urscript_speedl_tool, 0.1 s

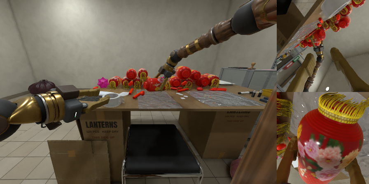R 132 158 637, -43 88 22, 28 36 -89, 96. L -130 119 302, 46 14 88, -80 -36 48, 35. Head -46 18. Camera 240, 0 32 95, 100 -1 0

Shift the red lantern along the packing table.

speedl(in_tool([0.047, -0.023, -0.004, -0.01, 0.17, 0.74]), a=5) # right
rq_move(32) # right
speedl(in_tool([0.000, 0.000, 0.000, 0.00, 0.00, 0.00]), a=5) # left
rq_move(167) # left
set_head([0.00, 0.00])
